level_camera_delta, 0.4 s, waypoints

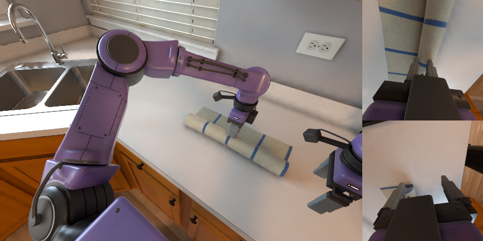R 345 399 154, 0 100 0, -60 0 -80, 94. L 197 445 381, 0 100 -1, -61 -1 -80, 23. Base. Camera 509, 0 71 70, 100 0 0

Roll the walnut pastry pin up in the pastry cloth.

R500500501500500500500 L513489518500500500500 B500500500
